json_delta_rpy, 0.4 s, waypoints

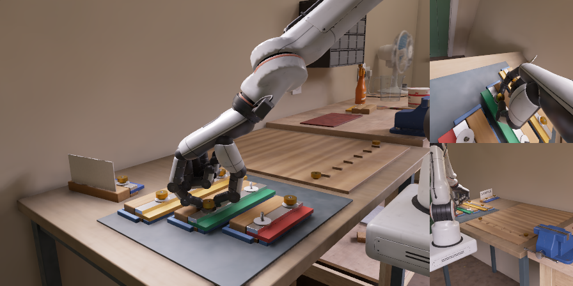R 416 403 34, 0 -1 -100, 87 50 -1, 6, tips 18 46 155, 30 83 157, 9 63 99, -14 58 88, -31 58 79. Camera -38 858 317, 67 -71 -24, -73 -68 -4

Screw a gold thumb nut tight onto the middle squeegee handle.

{"arm": {"position": {"x": -0.1, "y": 0.5, "z": -0.2}, "thumb": {"thumb_x": 7.0, "thumb_y": -3.1, "thumb_z": -0.3}, "index": {"index_x": -5.3, "index_y": 3.7, "index_z": -0.4}, "middle": {"middle_x": 0.0, "middle_y": 0.0, "middle_z": 0.1}, "ring": {"ring_x": -0.1, "ring_y": -0.1, "ring_z": -0.7}, "little": {"little_x": 0.3, "little_y": 0.0, "little_z": 0.0}}}
